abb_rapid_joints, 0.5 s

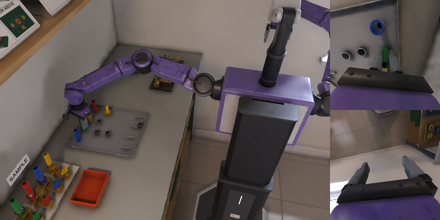R joints 136 10 54 68 106 107 -171, 544 -59 291, 0 0 -100, 0 100 0, 94. L joints 139 72 -107 58 86 -86 -120, -75 803 46, 0 0 -100, 30 95 0, 19. Torso joints 736. Base. Camera -910 156 1046, 71 19 -68, 26 -97 -1
T_ROB_R: MoveAbsJ [135.5,10.0,54.3,68.2,105.9,107.4,-171.4], vmax, fine, tool0;
T_ROB_R: g_MoveTo 94.0;
T_ROB_L: MoveAbsJ [139.0,72.4,-106.6,57.8,85.9,-85.8,-120.3], vmax, fine, tool0;
T_ROB_L: g_MoveTo 18.8;
Set_torso [735.7];
Set_base [0.0,0.0,0.0];

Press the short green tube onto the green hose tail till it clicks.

T_ROB_R: MoveAbsJ [135.5,10.1,54.3,68.2,105.9,107.4,-171.5], vmax, fine, tool0;
T_ROB_L: MoveAbsJ [140.2,67.7,-110.7,60.7,87.7,-90.6,-117.9], vmax, fine, tool0;
T_ROB_L: g_MoveTo 0.4;
Set_base [0.1,0.0,0.0];
